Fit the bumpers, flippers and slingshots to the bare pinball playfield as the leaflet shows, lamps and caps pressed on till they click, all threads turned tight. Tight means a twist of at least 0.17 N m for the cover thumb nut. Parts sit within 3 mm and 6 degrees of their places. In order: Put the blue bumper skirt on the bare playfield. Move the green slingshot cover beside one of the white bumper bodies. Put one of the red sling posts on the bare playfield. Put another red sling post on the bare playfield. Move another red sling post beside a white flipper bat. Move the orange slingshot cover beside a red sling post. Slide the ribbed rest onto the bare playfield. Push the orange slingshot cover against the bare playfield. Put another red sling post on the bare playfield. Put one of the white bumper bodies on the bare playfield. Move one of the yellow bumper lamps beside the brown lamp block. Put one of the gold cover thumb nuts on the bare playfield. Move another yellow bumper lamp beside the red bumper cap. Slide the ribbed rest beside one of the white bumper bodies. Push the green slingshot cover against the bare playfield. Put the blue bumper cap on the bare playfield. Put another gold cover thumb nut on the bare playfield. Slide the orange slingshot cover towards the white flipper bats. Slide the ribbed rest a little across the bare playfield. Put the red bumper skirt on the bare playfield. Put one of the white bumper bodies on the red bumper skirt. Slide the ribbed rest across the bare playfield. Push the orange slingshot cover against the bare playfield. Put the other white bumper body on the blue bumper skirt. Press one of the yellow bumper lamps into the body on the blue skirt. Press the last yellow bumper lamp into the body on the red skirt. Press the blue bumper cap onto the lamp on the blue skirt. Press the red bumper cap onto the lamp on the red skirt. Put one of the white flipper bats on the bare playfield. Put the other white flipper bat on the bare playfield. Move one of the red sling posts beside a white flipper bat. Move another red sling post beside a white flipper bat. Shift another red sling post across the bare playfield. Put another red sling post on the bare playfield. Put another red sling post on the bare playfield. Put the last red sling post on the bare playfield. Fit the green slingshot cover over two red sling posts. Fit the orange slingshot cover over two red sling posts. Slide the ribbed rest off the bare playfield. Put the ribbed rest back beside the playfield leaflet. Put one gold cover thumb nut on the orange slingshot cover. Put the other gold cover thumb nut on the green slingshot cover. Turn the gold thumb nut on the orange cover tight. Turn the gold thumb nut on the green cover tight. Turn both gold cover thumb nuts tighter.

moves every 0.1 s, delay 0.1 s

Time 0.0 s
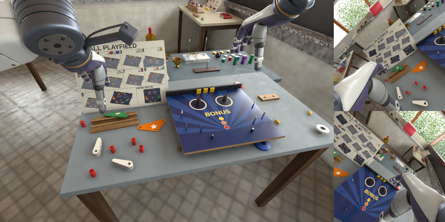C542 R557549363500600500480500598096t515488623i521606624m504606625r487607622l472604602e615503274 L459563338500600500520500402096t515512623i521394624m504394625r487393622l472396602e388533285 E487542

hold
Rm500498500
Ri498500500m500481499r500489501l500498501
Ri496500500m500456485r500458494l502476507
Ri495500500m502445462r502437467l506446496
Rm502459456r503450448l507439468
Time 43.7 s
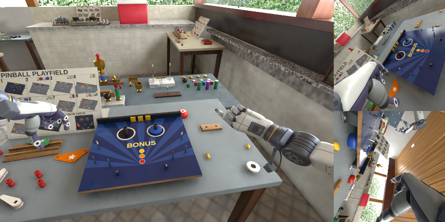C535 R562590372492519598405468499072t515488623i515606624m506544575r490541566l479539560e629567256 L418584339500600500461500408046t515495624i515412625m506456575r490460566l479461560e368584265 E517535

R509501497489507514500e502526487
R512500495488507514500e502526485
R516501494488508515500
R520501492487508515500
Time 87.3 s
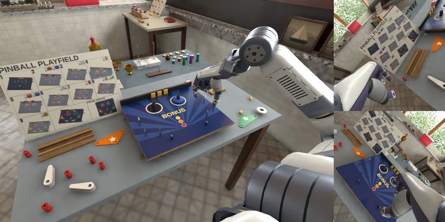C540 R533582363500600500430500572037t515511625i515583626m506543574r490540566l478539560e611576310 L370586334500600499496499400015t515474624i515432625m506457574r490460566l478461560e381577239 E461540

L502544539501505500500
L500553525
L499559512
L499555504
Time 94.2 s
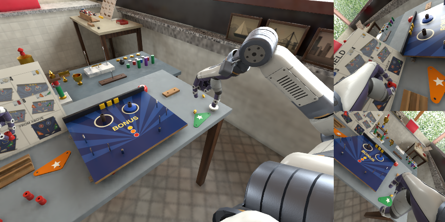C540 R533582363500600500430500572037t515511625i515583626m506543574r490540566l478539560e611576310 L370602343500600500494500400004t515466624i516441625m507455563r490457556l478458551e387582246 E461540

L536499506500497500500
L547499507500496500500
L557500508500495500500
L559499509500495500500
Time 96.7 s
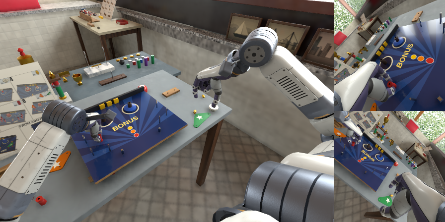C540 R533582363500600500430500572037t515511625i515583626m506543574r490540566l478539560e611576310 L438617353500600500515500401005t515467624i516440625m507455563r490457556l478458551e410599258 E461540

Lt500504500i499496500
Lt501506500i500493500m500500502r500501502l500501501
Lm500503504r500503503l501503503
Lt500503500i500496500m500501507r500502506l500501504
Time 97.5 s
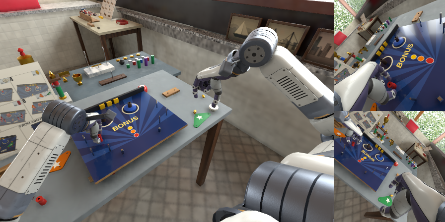C540 R533582363500600500430500572037t515511625i515583626m506543574r490540566l478539560e611576310 L438617353500600500515500401015t515474624i515432625m506457572r490460562l479461558e410599258 E461540

L500488500r500500502
L499474500r500500502l500500501
L498459499r500500502
L493456492500503500500r500500502
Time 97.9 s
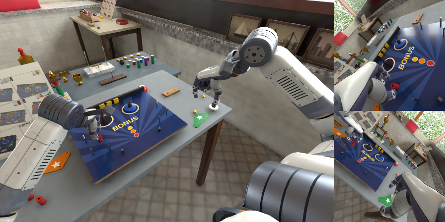C540 R533582363500600500430500572037t515511625i515583626m506543574r490540566l478539560e611576310 L437605352500600500515500401015t515474624i515432625m506457574r490460565l479461559e410595260 E461540

L485466482500509500500
L474482471500514500500e470497479
L466493463500518500500e458496465
L462498458499520500500e456497457
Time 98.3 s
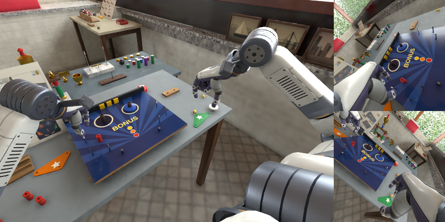C540 R533582363500600500430500572037t515511625i515583626m506543574r490540566l478539560e611576310 L427598341500600501496501400015t515474624i515432625m506457574r490460566l479461559e399592254 E461540

L461500455499521500500
L462501455499521499500
L462501456500521499500
L461500457500521499500
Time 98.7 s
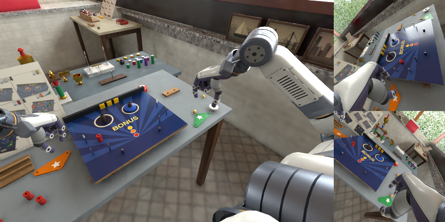C540 R533582363500600500430500572037t515511625i515583626m506543574r490540566l478539560e611576310 L412598324500600501468501405015t515474624i515432625m506457574r490460566l479461559e386593236 E461540

L462501457499521500500
L465503460499520500500
L471508467499519500500
L477520475500515500500
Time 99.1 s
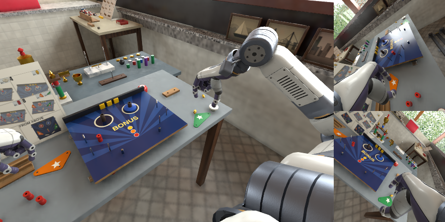C540 R533582363500600500430500572037t515511625i515583626m506543574r490540566l478539560e611576310 L400599311500600500447500415015t515474624i515432625m506457574r490460566l479461559e380593223 E461540

L484536482
L490542489
L495535494499500500500
L499520499
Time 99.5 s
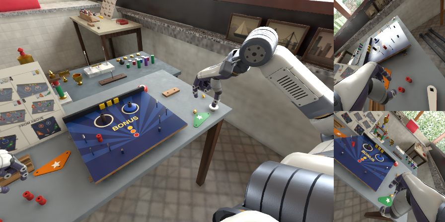C540 R533582363500600500430500572037t515511625i515583626m506543574r490540566l478539560e611576310 L395613305500600500441500419015t515474624i515432625m506457574r490460566l479461559e381598214 E461540

L500509500
hold
L500500500
hold
L500501500
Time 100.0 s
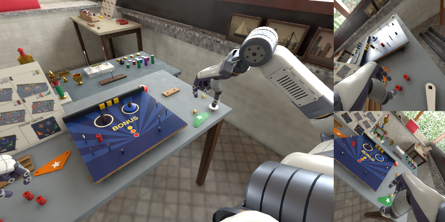C540 R533582363500600500430500572037t515511625i515583626m506543574r490540566l478539560e611576310 L395615305500600500441500419015t515474624i515432625m506457574r490460566l479461559e381599214 E461540

L500506500
L499514501
L499523501501500499500
L499528501
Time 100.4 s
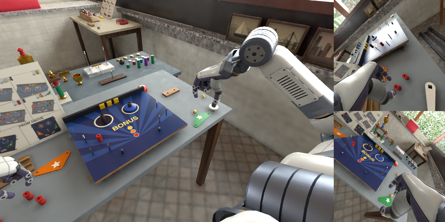C540 R533582363500600500430500572037t515511625i515583626m506543574r490540566l478539560e611576310 L395621306500600500441501419015t515474624i515432625m506457574r490460566l479461559e382601213 E461540

L500526500
L500518500
L500509500
hold
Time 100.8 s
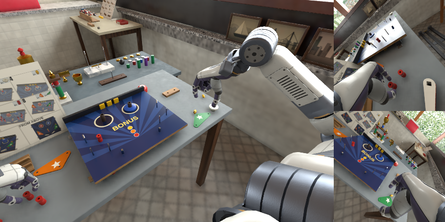C540 R533582363500600500430500572037t515511625i515583626m506543574r490540566l478539560e611576310 L395627306501600501441501419015t515474624i515432625m506457574r490460566l479461559e383604211 E461540

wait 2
Lt500496500i500505500
hold
Li500505500
Lt500497500i500506500
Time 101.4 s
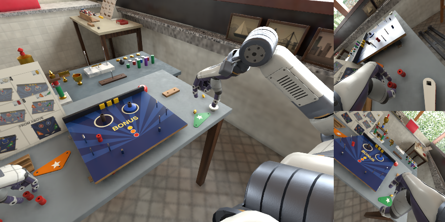C540 R533582363500600500430500572037t515511625i515583626m506543574r490540566l478539560e611576310 L395628306500600501441501419009t515471624i515436626m506457574r490460566l479461559e383604211 E461540

Lt500497500i500505500
Lt500497500i501506500
Lt500499500i501503499
Lt500493498i501508497m500500499r500500499l500499499
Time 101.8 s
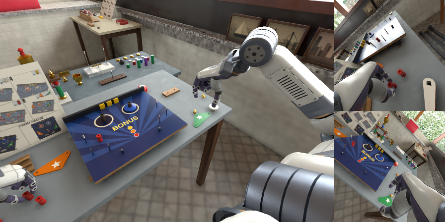C540 R533582363500600500430500572037t515511625i515583626m506543574r490540566l478539560e611576310 L395627306500600501441501419006t515469624i516440626m506457574r490460566l479461559e383604211 E461540

Lt501488496i502512495m500500497r500500497l501500497
Lt502486495i502513495l501500497
Lt502486496m500500497r500500497l501500497
Lm500500497r500500497l500500497
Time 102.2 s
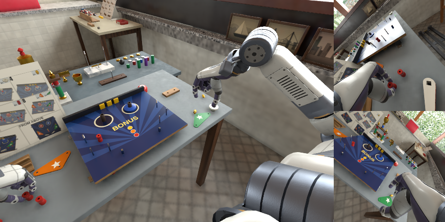C540 R533582363500600500430500572037t515511625i515583626m506543574r490540566l478539560e611576310 L395628306500600501441501419004t515468624i516442625m506457571r490460563l479461557e383604211 E461540

Lm500500497r500500497
Lt503486496m500500497r500500497l500500498
Lm500500497r500500497l500499498
hold
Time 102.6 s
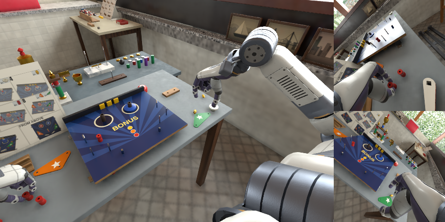C540 R533582363500600500430500572037t515511625i515583626m506543574r490540566l478539560e611576310 L395628306500600501441501419004t515468624i516442625m506456568r491460559l479461554e383604211 E461540

Lm500500497r500499498l500499498
L500498500
L500492500
L500484500m500499498r499499499l500499499
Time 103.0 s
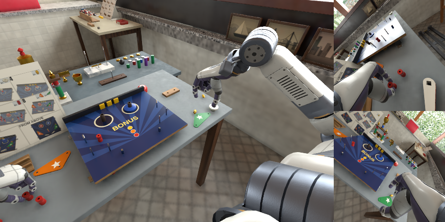C540 R533582363500600500430500572037t515511625i515583626m506543574r490540566l478539560e611576310 L395627306501600501441501419004t515468624i516442625m506456564r491459557l479460551e383604211 E461540

L501472501
L503457503
L509449508t503486496r500498499l500499500
L519449517
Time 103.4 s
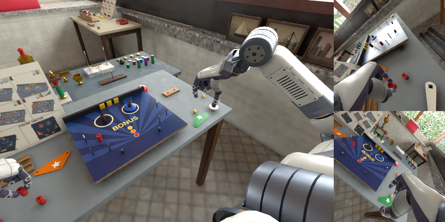C540 R533582363500600500430500572037t515511625i515583626m506543574r490540566l478539560e611576310 L396612307500600501441501419005t515468624i516442625m506455563r490458556l478458551e381598216 E461540

L530461527
L539475535
L544489539
L546496540
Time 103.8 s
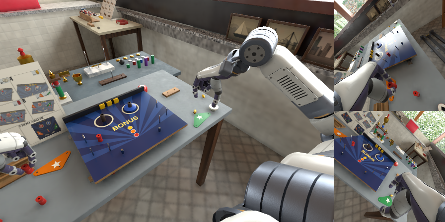C540 R533582363500600500430500572037t515511625i515583626m506543574r490540566l478539560e611576310 L410601319501600500441501419004t515468624i516442625m506455563r490457556l478458551e384593232 E461540

L547499541
L546500540
L547500540500500500500
L546500541
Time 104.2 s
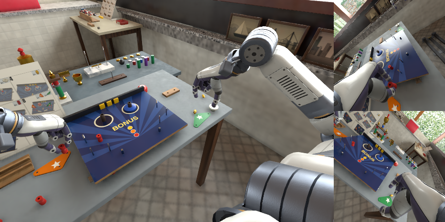C540 R533582363500600500430500572037t515511625i515583626m506543574r490540566l478539560e611576310 L426600333501600500441500419004t515468624i516442625m506455563r490457556l478458551e393591248 E461540

L547501541
L547501541
L542510536
L534524529e520493519
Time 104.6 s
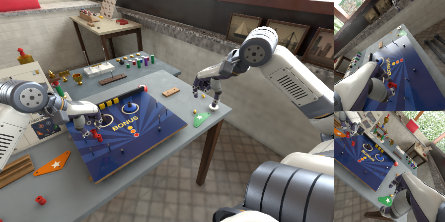C540 R533582363500600500430500572037t515511625i515583626m506543574r490540566l478539560e611576310 L447601350501600500441500419004t516468624i516442625m506455563r490457556l478458551e406587262 E461540

L521534519e505494507
L508531509e497497500
L501524502e497504496
L499517499
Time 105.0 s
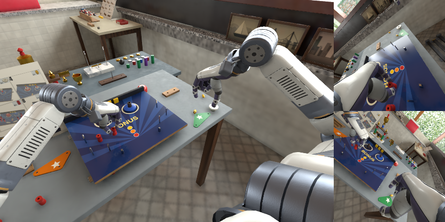C540 R533582363500600500430500572037t515511625i515583626m506543574r490540566l478539560e611576310 L453612355500600500441500419004t516468624i516442625m506455563r490457556l478458551e408586264 E461540

L499512499
L499508499
L500504500
L500502500
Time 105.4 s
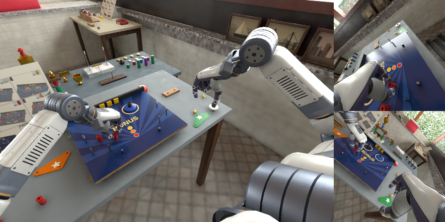C540 R533582363500600500430500572037t515511625i515583626m506543574r490540566l478539560e611576310 L452617355501600500441500419004t516468624i516442625m506455563r490457556l478458551e408588263 E461540

hold
hold
Lt503486495i501511496
Lt503489497i501509497
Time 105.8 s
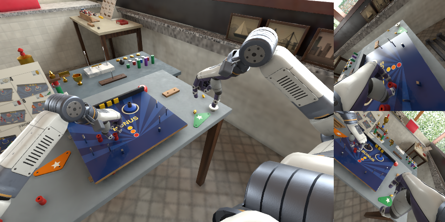C540 R533582363500600500430500572037t515511625i515583626m506543574r490540566l478539560e611576310 L452617355501600500441501419004t516468624i516442625m506455563r490457556l478458551e408588263 E461540

Lt501496499i501503499
Lt499502500i500499500
Lt499504500i500497500
Lt500505500i500496500
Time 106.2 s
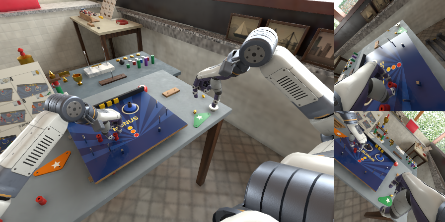C540 R533582363500600500430500572037t515511625i515583626m506543574r490540566l478539560e611576310 L452617355501600500441501419008t516470624i516440625m506455563r490457556l478458551e408588263 E461540

Lt500506500i500492500m500501505r500502504l501502503
Lt500503500i499494500m500501504r500501504l500501503
Lm500501507r500502507l500501504
Lm500500504r500500504l500501502
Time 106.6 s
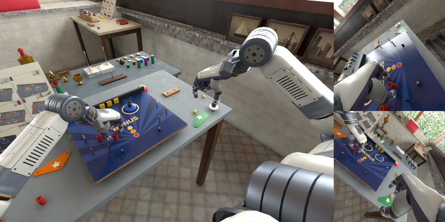C540 R533582363500600500430500572037t515511625i515583626m506543574r490540566l478539560e611576310 L452617355501600500441501419015t515475624i516433625m506456567r490458559l478459554e408588263 E461540

Lm500499504r500500503l501502504
L500499500m500499503r500500502
L500492500m500500502r500500502l501501503
L499482499m500500502r500500502
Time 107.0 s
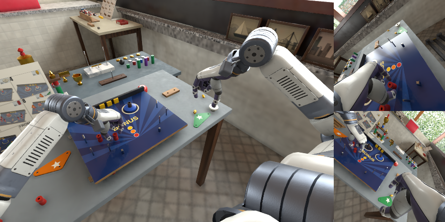C540 R533582363500600500430500572037t515511625i515583626m506543574r490540566l478539560e611576310 L452617355501600500441500419016t515475624i515432625m506456572r490459564l479461558e408588263 E461540

L494468494m500500502r500501501l500500501
L486461486500501500500r500501501
L473470474500503500500m500500501
L463486464499505500500l500500501
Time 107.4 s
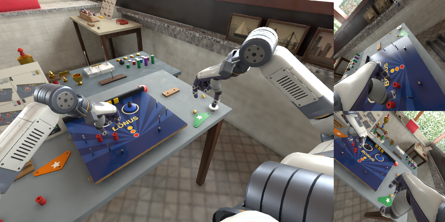C540 R533582363500600500430500572037t515511625i515583626m506543574r490540566l478539560e611576310 L447603350500600501440501420016t515475624i515432625m506456574r490460566l479461559e402584261 E461540

L456498458499505500500
L456500457499505500500
L456501456499505500500
L456501457499505500500
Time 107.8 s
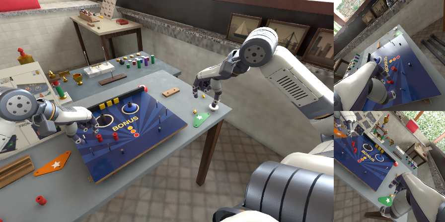C540 R533582363500600500430500572037t515511625i515583626m506543574r490540566l478539560e611577310 L430602333500600500435500424015t515475624i515432625m506456574r490460566l478461560e389587246 E461540

L456501457500505500500e473502456
L456501457500505500500
L456500456499505500500
L456501456499505500500
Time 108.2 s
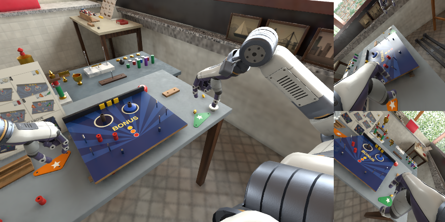C540 R533582363500600500430500572037t515511625i515583626m506543574r490540566l478539560e611576310 L415602319500600501430501428015t515475624i515432625m506456574r490460566l479461560e380587229 E461540

L456500457499505500500
L456501457499505500500
L456500457499505500500
L458504459499505500500
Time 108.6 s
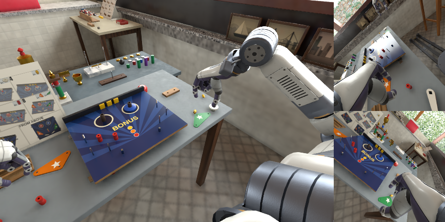C540 R533582363500600500430500572037t515511625i515583626m506543574r490540566l478539560e611576310 L395602300500600500425500434015t515475624i515432625m506456574r490460566l479461560e374587212 E461540

L464516465500504500500
L473529473499503500500
L485533485
L494526495
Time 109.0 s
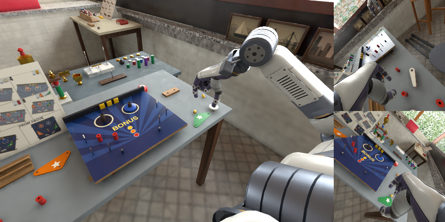C540 R533582363500600500430500572037t515511625i515583626m506543574r490540566l478539560e611576310 L384609289500600500422500437015t515475624i515432625m506456574r490460566l479461560e374589201 E461540

L499515500
hold
hold
hold
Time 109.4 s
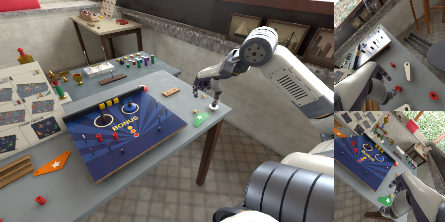C540 R533582363500600500430500572037t515511625i515583626m506543574r490540566l478539560e611576310 L383615289500600499422500437015t515475624i515432625m506456574r490460566l479461560e374590200 E461540

L499506500501500500500
L498514501
L498524501
L499529501
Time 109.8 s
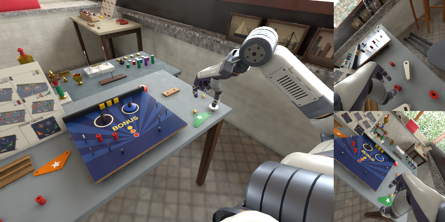C540 R533582363500600500430500572037t515511625i515583626m506543574r490540566l478539560e611576310 L383619289500600500422500437015t515475624i515432625m506456574r490460566l479461560e375592199 E461540

L499527501
L500519500
L500509500
hold
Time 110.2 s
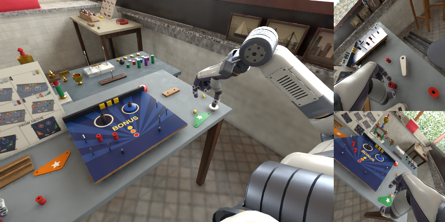C540 R533582363500600500430500572037t515511625i515583626m506543574r490540566l478539560e611576310 L383628289500600500422500437015t515475624i515432625m506456574r490460566l479461560e377595199 E461540

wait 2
Lt500496500i500504500
hold
Li500504500
Lt499497500i500505500
